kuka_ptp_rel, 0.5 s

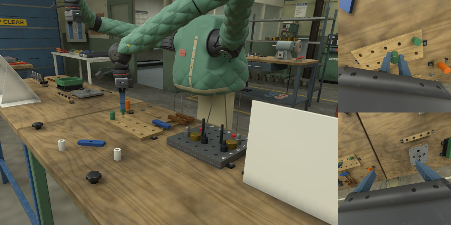R joints 107 48 -85 104 -75 104 -122, 737 -231 362, 0 0 -100, 0 -100 0, 110. L joints -56 142 42 111 108 -58 30, 732 209 95, 0 0 -100, -46 -89 0, 21. Torso joints 664. Base. Camera 1213 1075 382, -61 -73 -31, -77 64 1

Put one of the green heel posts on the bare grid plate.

R: PTP_REL {A1 -0.06, A2 -0.06, A3 -0.04, A4 -0.18, A5 -0.04, A6 -0.01, A7 -0.13}
L: PTP_REL {A1 7.44, A2 -12.38, A3 -4.81, A4 5.16, A5 -2.38, A6 -4.89, A7 -6.38}
L: GRIP(0.0)
